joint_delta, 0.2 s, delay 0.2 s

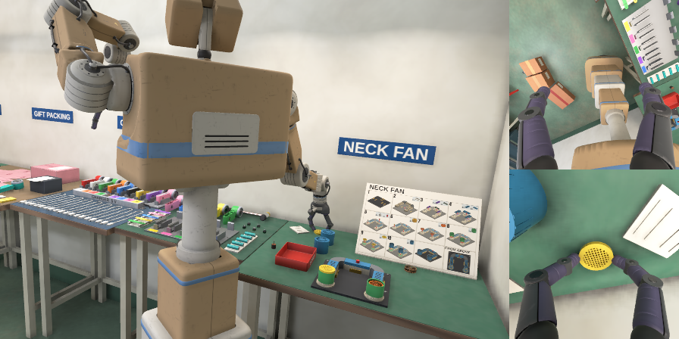R joints 7 23 67 56 0 -68 -78, 167 -712 16, 3 -20 -98, 99 17 0, 46, tips 0 -29 145, 0 34 146. L joints 132 6 -112 85 -77 42 -104, 392 117 458, 0 0 -100, 0 -100 0, 126, tips 0 75 146, 0 -74 147. Torso joints 661. Base. Camera -837 455 558, 78 -60 -18, -60 -80 7

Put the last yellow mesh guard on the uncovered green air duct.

R495492499539501468502485t500508499i500486498 L500501500500500500500500 B500500500
